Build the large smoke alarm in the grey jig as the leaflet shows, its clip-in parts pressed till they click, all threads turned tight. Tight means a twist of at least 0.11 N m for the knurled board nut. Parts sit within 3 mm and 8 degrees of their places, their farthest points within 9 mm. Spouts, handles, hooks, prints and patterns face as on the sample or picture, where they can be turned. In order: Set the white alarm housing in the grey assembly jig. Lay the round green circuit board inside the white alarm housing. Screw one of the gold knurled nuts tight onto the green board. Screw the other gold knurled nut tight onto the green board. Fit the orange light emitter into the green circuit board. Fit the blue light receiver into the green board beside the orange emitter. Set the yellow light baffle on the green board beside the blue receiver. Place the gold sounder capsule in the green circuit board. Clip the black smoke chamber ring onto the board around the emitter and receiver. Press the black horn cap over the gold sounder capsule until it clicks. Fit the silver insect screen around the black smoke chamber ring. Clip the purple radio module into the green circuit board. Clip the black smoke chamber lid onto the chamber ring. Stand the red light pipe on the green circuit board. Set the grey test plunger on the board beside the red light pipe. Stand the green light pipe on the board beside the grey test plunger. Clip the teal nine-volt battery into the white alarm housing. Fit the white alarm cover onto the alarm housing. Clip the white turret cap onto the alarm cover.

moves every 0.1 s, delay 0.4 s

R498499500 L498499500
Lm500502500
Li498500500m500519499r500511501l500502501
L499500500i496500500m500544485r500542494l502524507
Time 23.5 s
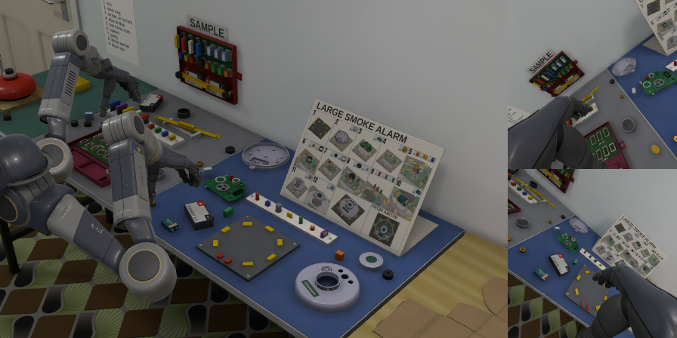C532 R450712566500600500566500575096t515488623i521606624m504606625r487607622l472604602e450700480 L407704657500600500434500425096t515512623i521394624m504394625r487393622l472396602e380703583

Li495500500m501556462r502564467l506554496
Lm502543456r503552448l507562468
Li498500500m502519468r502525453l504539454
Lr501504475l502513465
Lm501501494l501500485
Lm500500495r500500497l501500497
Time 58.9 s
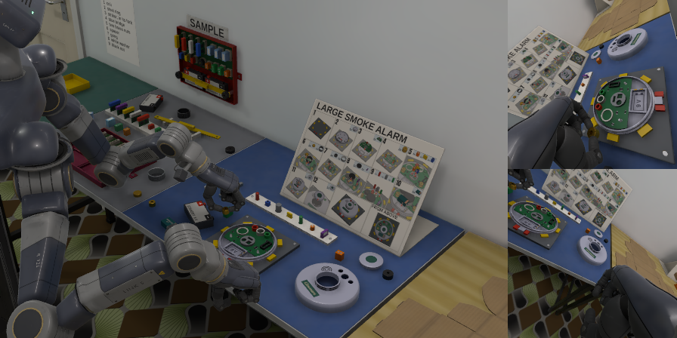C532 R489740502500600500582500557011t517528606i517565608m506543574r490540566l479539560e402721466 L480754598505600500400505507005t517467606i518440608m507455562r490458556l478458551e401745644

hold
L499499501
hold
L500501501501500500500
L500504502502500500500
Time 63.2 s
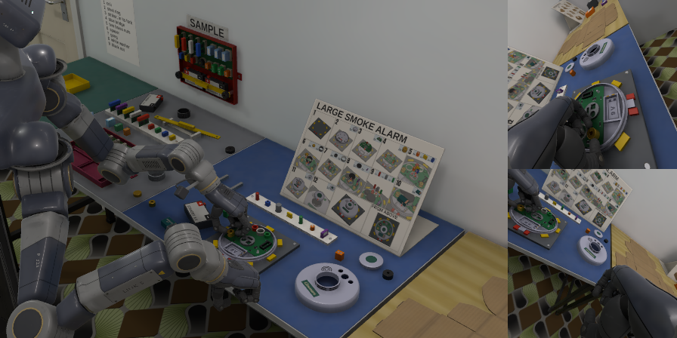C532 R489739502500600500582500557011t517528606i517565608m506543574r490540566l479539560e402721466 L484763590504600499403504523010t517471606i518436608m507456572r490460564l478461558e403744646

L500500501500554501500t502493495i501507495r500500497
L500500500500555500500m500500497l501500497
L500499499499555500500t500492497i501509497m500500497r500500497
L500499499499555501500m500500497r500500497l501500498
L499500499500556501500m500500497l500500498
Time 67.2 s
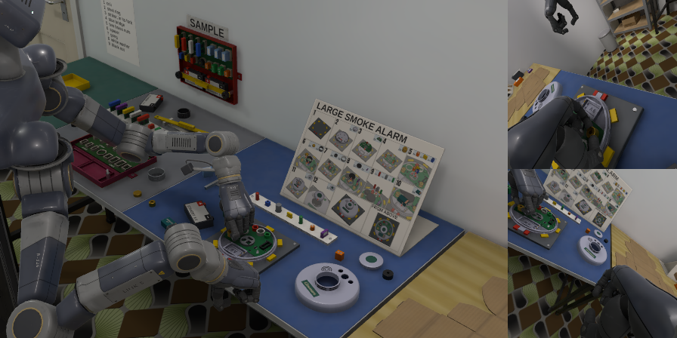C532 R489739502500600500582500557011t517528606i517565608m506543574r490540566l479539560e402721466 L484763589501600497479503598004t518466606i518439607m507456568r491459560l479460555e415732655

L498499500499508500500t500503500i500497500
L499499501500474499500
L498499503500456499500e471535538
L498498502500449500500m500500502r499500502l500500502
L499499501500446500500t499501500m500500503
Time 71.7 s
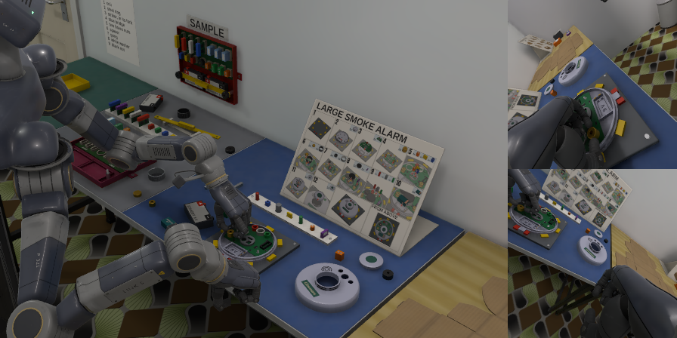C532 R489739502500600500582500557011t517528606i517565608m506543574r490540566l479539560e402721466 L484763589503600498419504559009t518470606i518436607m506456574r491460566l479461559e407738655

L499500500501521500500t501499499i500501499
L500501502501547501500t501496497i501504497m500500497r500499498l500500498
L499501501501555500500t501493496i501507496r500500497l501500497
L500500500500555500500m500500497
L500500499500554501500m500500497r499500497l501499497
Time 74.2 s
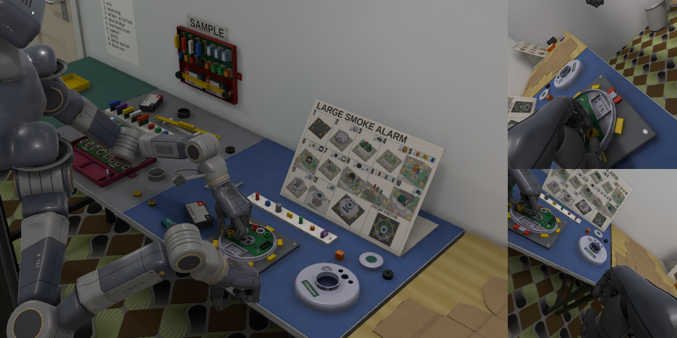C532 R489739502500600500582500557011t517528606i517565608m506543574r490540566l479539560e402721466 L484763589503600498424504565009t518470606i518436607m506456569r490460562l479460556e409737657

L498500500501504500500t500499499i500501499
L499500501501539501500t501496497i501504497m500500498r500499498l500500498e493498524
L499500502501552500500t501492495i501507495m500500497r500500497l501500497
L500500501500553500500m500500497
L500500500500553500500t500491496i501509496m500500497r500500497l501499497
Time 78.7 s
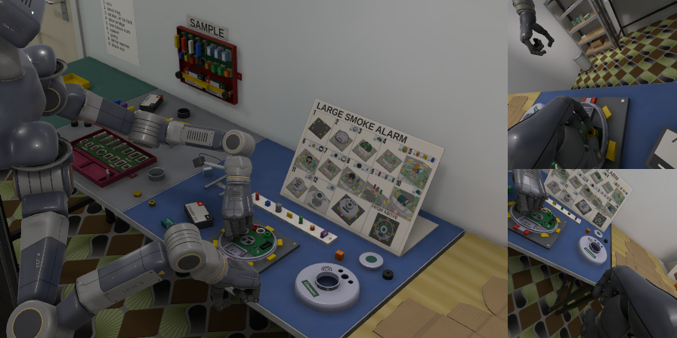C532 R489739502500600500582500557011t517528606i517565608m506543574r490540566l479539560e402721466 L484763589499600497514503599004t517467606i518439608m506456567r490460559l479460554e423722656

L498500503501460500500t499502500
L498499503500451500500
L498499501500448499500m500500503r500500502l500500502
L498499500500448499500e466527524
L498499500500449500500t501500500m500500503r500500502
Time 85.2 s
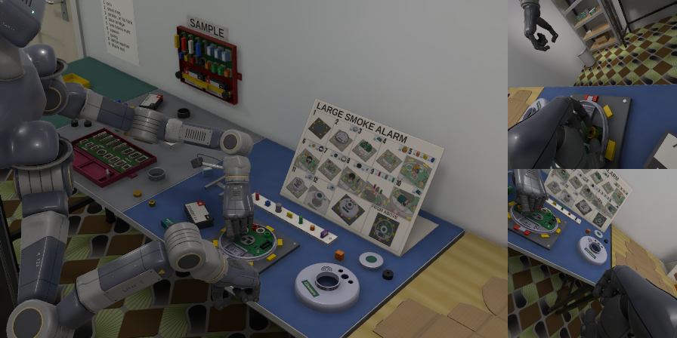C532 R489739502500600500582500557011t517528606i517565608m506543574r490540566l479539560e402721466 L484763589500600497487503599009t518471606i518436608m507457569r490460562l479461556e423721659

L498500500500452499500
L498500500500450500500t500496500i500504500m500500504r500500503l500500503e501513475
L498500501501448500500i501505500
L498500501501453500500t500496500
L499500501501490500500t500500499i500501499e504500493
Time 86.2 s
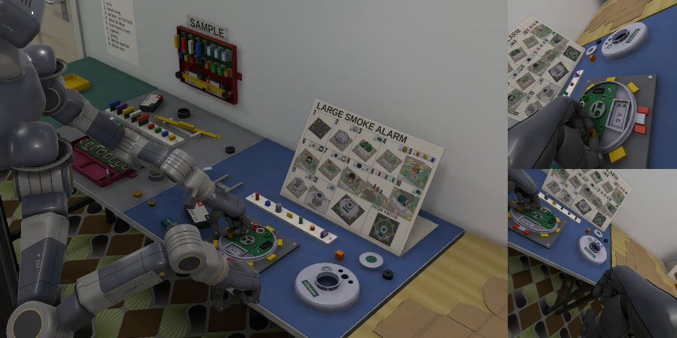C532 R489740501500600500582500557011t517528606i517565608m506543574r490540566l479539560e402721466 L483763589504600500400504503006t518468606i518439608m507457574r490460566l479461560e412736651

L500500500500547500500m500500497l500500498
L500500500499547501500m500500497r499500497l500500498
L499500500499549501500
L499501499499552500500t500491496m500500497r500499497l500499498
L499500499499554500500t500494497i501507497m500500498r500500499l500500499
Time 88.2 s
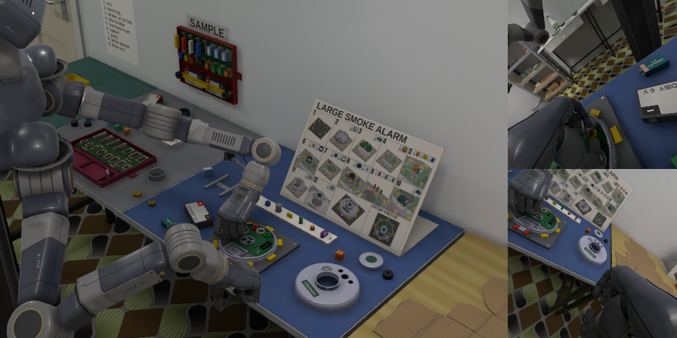C532 R489739502500600500582500557011t517528606i517565608m506543574r490540566l479539560e402721466 L483763588497600497564504576009t518471606i518436607m507457573r490460563l479461556e436707639

L499500501500487500500e495505517
L499500502500469500500t500500499
L499500503500457500500
L499499503500451499500
L499498502500448499500l501500501e466526539
L498498500499449499500t500500501i499499501e467527526
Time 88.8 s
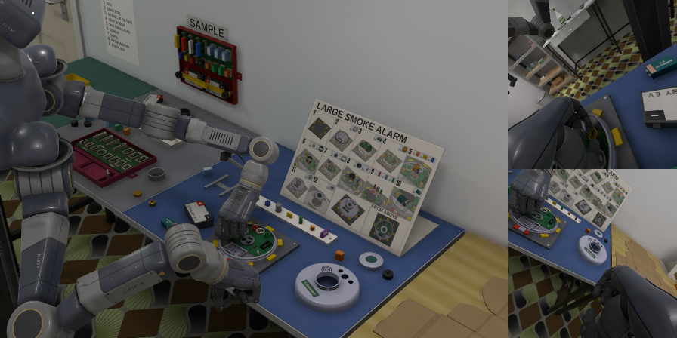C532 R489740501500600500582500557011t517528606i517565608m506543574r490540566l479539560e402721466 L484763588498600498553503585010t517471607i518436607m507457574r490460566l478461559e435708642

L498499499499451499500e470528512
L498499500499452500500
L498499501500453500500
L498499501500452500500
L498499501500451499500
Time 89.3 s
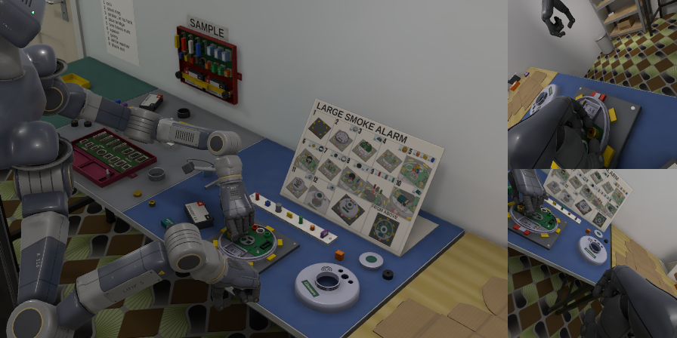C532 R489739502500600500582500557011t517528606i517565608m506543574r490540566l479539560e402721466 L484763589502600497464503593010t517471606i518436608m507457574r490460566l479461559e419723663

L498500501500449499500t500495500i501506500
L498501501501447500500
L498500501501465500500
L499500501501507500500t500500499i500501499e501497505
L500501501501539501500t501497497i500504497m500500498r500500498l500500498
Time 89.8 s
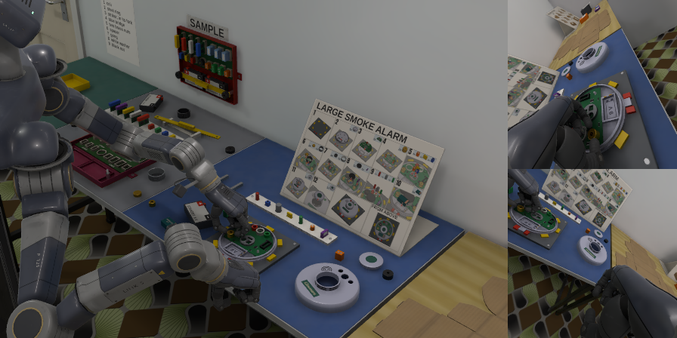C532 R489739502500600500582500557011t517528606i517565608m506543574r490540566l479539560e402721466 L483763589504600499405504530010t517470607i517435608m507457574r490460566l479461559e410734659

L500500501501551501500t501493496i501507495m500500497r500500497
L499500500500552500500t501492496i502508495m500500497l500500497
L499500500500550500500t501491496i502509496m500500497r500500497
L500500500500549501500m500500497r500500497l501500498
L500500499500548501500m500500497l501499498
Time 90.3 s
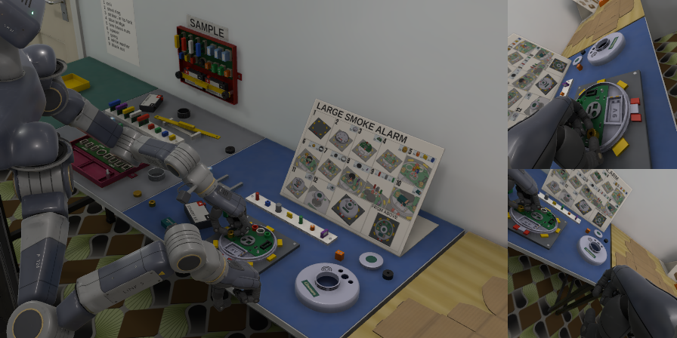C532 R489739502500600500582500557011t517528606i517565608m506543574r490540566l479539560e402721466 L483763589504600499404504527005t518468606i518440608m507457573r490460565l479461558e410736655

L499500499499548500500m500500497r500500497l501499498
L499500499499550500500m500500497l500500498
L499500499500552501500
L498500499500552501500m500500497r500499498l500500498
L498500499499549501500
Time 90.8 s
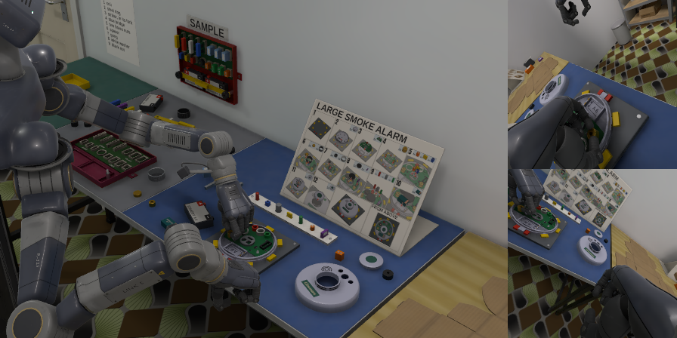C532 R489739502500600500582500557011t517528606i517565608m506543574r490540566l479539560e402721466 L484763589501600498463503593004t518467606i519440608m507457568r490460561l479460555e416726664

L498499499499532501500e521475465
L498499499m500499499r499499498l500499499
L498499499500502500500
hold
L498499500500501500500m500499499r500498499l500499499
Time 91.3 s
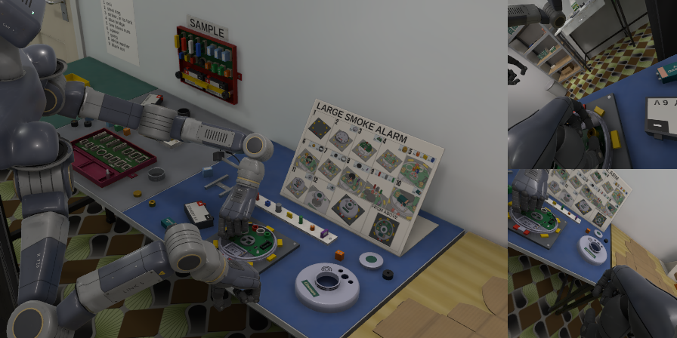C532 R489740502500600500582500557011t517528606i517565608m506543574r490540566l479539560e402721466 L484763588498600497550504586004t518467606i519440608m507456564r491459558l479460552e432712647

L498499500500506500500
L498499500500512500500
L499499500500510500500
hold
hold
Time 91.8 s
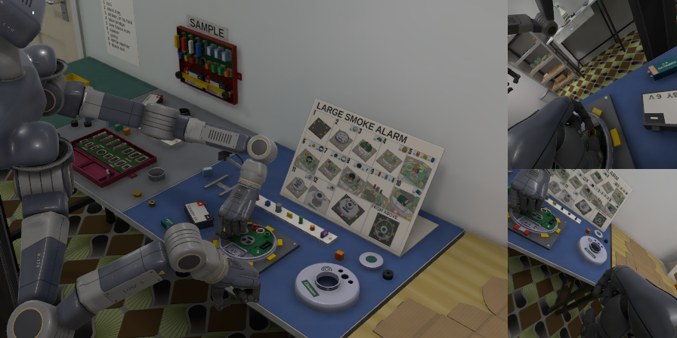C532 R489739502500600500582500557011t517528606i517565608m506543574r490540566l479539560e402721466 L483763588498600497556504583005t518467606i519440608m507455563r490458556l478458551e435709643

hold
Lt500495498i500505498
Lt500499500i500501500
Lt500501500i500499500
L498500500t500503501i500497500
L498500500t500504500i500496500
Li500497500
hold
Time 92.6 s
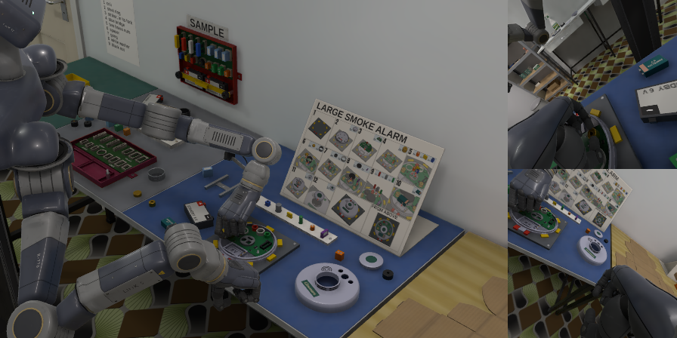C532 R489739502500600500582500557011t517528606i517565608m506543574r490540566l479539560e402721466 L483763588497600497564504576005t518467606i518440608m507455562r490457556l478458551e436706638

Lt499500500m500501505r500502504l500502504
L499499501500492500500i499499500m500502507r500501504l500501503
L499500502500475500500m500501508r500502507l501502506
L499500503500461499500m500500506l500500503e477526546
L499499503500455499500m500500505r500500504l500500503
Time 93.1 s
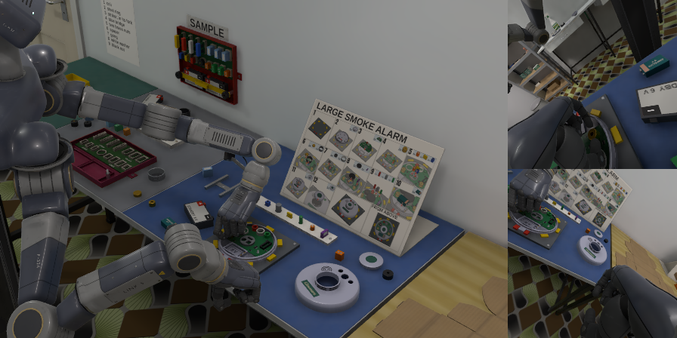C532 R489740502500600500582500557011t517528606i517565608m506543574r490540566l479539560e402721466 L483763588497600497564504576011t518472607i519436608m507455562r490457556l478458551e436707638

L498499501499454500500r500500502l500500502
L498499500499453500500r500500502e470523530
L499499500500453500500
L499499501500454499500r500500502l500500501
L498499501499455499500t500495500i500505500l501501502
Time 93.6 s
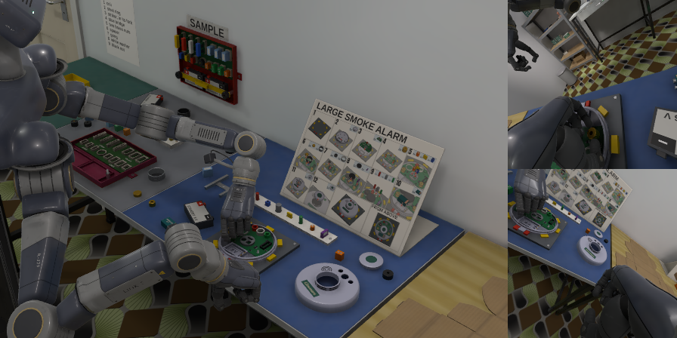C532 R489739502500600500582500557011t517528606i517565608m506543574r490540566l479539560e402721466 L484763589499600497519503598011t518471607i518435608m507456572r490459563l478460557e427716655

L497499501499455500500
L498499501500461500500i500505500
L499499500500493500500t500500499i500501499l500500499
L500500500501527500500t501497497i501503497m500500498r500500497l500500498
L500501501501542501500t501493496i501507495m500500497l501500497
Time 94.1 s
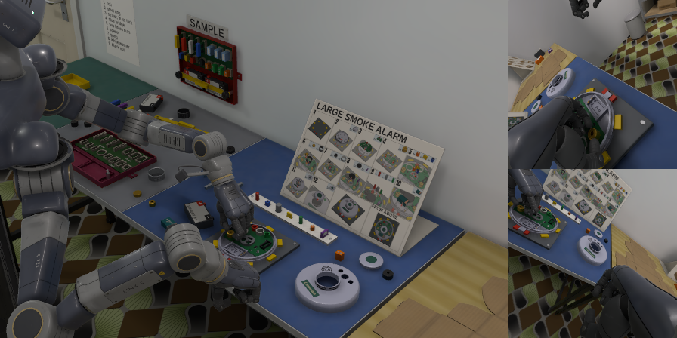C532 R489739502500600500582500557011t517528606i517565608m506543574r490540566l479539560e402721466 L484763589503600497438504578009t517470607i518436608m507457574r490459566l478460559e413727666

L500500501500545501500m500500497r500500497
L500500500500547500500t501491497i502508497m500500497r500500497l501500497
L499500499499550500500m500500497r500500497
L499500499499551501500m500500497l500500498
L498500498500551501500m500500497r500500497l500500498
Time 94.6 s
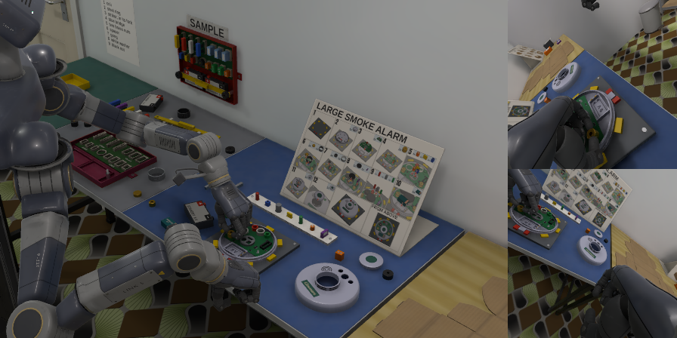C532 R489739502500600500582500557011t517528606i517565608m506543574r490540566l479539560e402721466 L484763589502600498441503581005t518468606i518440607m507457572r490459564l479461558e414726666

L498500498500548500500m500500497l500500498
L498500499499532500500
L497500499499513500500m500500497r500499497l500499498
L497500499500503500500
hold
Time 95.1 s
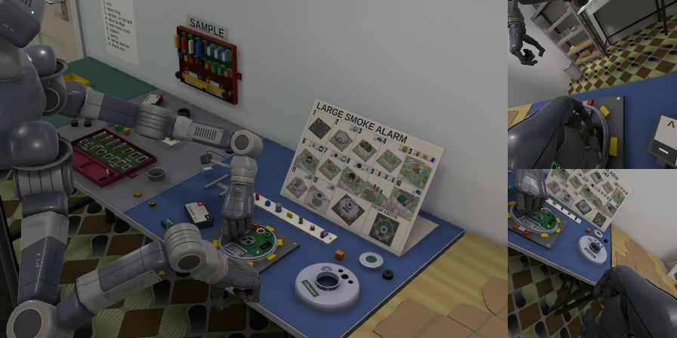C532 R489739502500600500582500557011t517528606i517565608m506543574r490540566l479539560e402721466 L484763589499600497528503596004t518467606i519440607m507456567r490460560l479461555e430714653

L498500500t499491495m500499499r499499499l500499499
hold
L498500500501503500500
L498500500501509500500
L498500499501512500500
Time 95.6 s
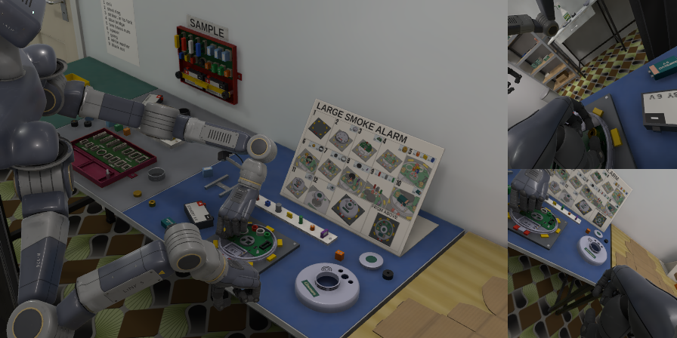C532 R489739502500600500582500557011t517528606i517565608m506543574r490540566l479539560e402721466 L484763588498600496554504584004t519467606i519440608m507456564r491459557l479460552e434709644

hold
hold
L498500500500501500500
hold
hold
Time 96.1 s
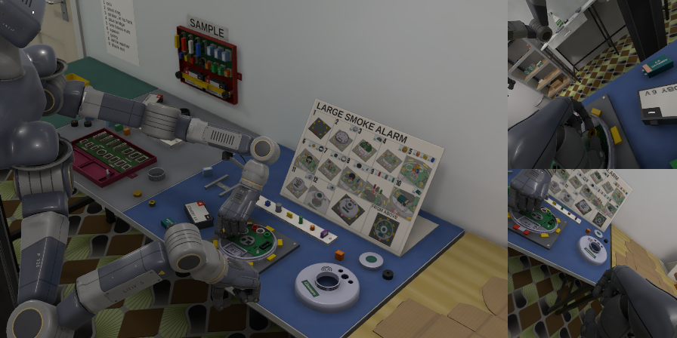C532 R489739502500600500582500557011t517528606i517565608m506543574r490540566l479539560e402721466 L484763588497600497563504578005t520468606i519440608m507456563r490458556l478459551e436707639

Lt498494497i500505497l500499500
Lt500499500i500501500l500499500
Lt500501500i500499500l500501500
Lt500503500i500497500l500501500
Lt500504501i500497500
Lt500503500
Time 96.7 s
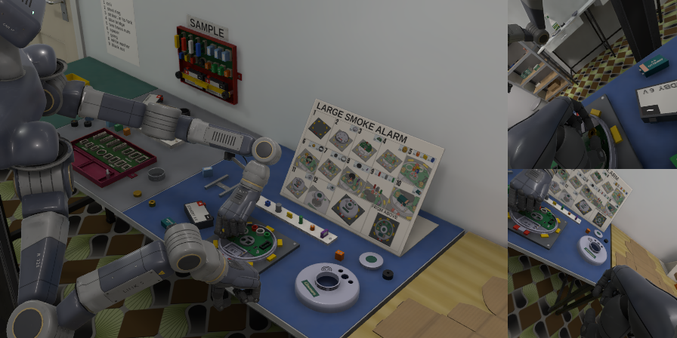C532 R489739502500600500582500557011t517528606i517565608m506543574r490540566l479539560e402721466 L483763588497600497564504576005t520468606i519440608m507456563r490458556l478459551e436706638

hold
Lt498499499i499499500m500501505r500500503l500500503
L499499501500493500500m500500506r500501504l501501503e498501510
L499500502500476500500t497499500m500500506r500502507l501501506
L499500503500462500500m499500506
L499499503500453499500r500501505l501501504
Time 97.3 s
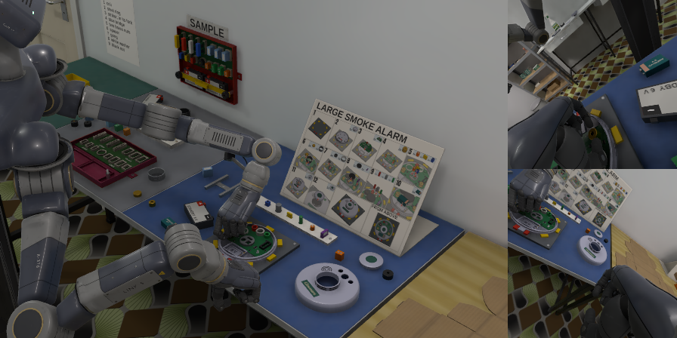C532 R489739502500600500582500557011t517528606i517565608m506543574r490540566l479539560e402721466 L483763588497600497565504576011t521472607i519436608m507456563r490458556l478459551e436706638

L499499502500448499500m500500504r500500502l500500502e466527543
L498499501499448500500m500500502r500500502
L497498500499451500500l500500501e468527518
L498499500500453499500
L498499500500453499500
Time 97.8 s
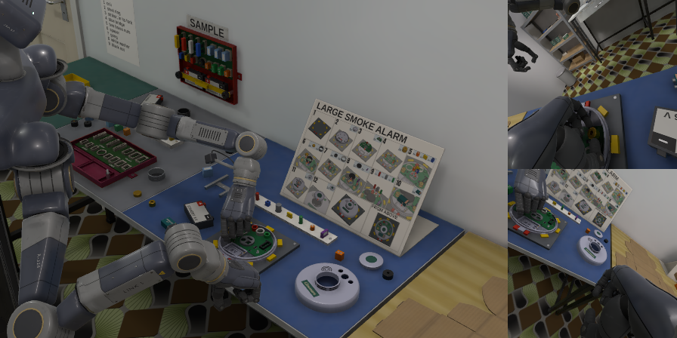C532 R489739502500600500582500557011t517528606i517565608m506543574r490540566l479539560e402721466 L484763589499600497519503598010t518471606i518436608m506456572r490460564l478461558e428716655

L498499501500453500500
L498499501499452500500
L498500501500451499500
L498500501501448499500
L498500501501448500500
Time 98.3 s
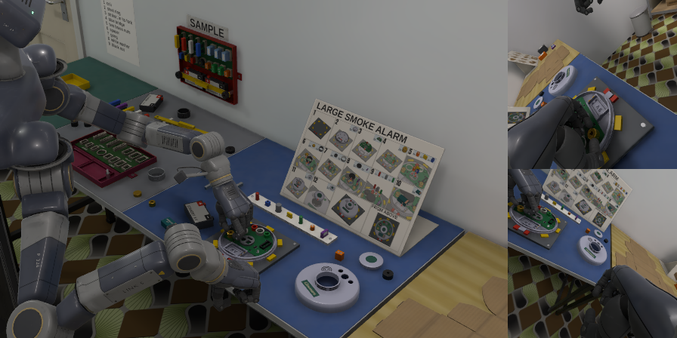C532 R489739502500600500582500557011t517528606i517565608m506543574r490540566l479539560e402721466 L484763589503600498433503574010t517470606i518436608m506456574r490460566l478461559e413728665

L498500501501465500500
hold
hold
Lt500497500i500504500
L499500500500500500500t500495500i500505500
